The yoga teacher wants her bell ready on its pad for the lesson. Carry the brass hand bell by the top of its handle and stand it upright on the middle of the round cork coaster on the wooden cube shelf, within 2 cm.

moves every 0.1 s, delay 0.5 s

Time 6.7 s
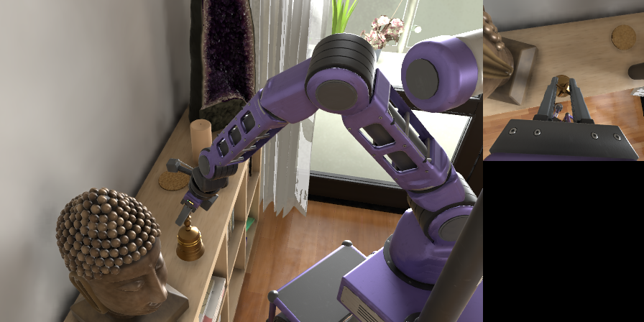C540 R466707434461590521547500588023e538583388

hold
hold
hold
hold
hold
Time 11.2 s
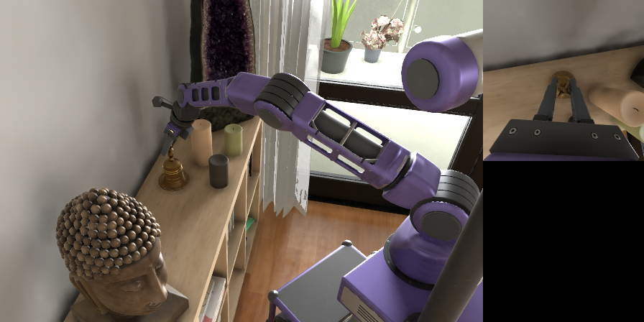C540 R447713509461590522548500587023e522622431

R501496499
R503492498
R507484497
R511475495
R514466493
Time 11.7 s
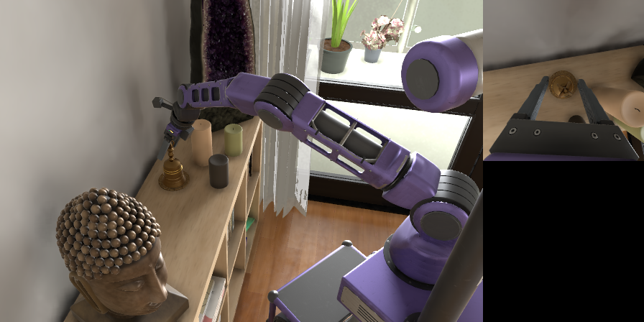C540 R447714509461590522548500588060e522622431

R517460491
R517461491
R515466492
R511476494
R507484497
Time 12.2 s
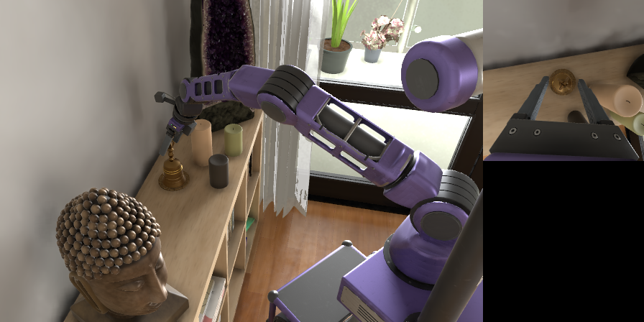C540 R449709507461590522548500587060e524615429

R503492499
hold
hold
hold
hold
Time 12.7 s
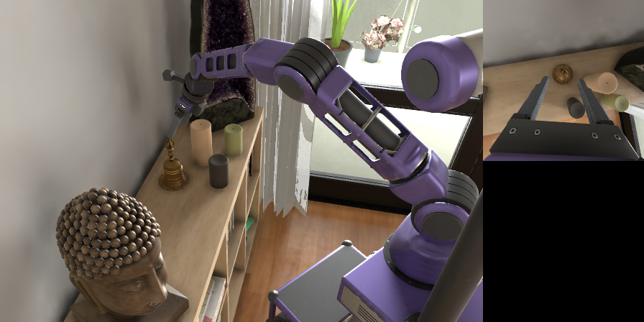C540 R457689503461589522548500588060e531599422

hold
hold
hold
hold
hold
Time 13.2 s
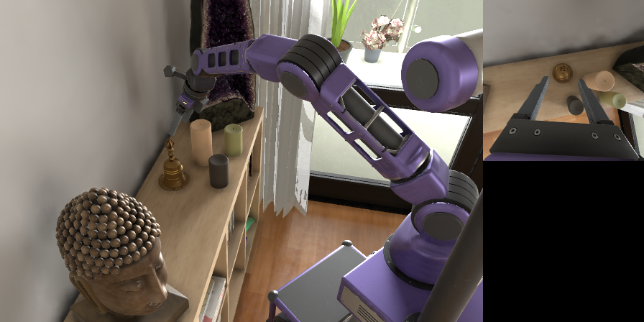C540 R458686502461590522548500588060e531598422

hold
hold
hold
hold
hold
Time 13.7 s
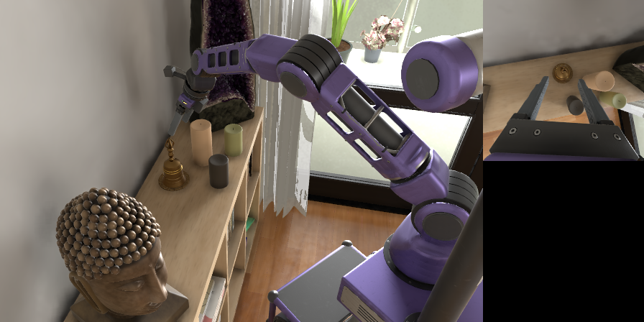C540 R458686502461590522548500588060e531598422

done
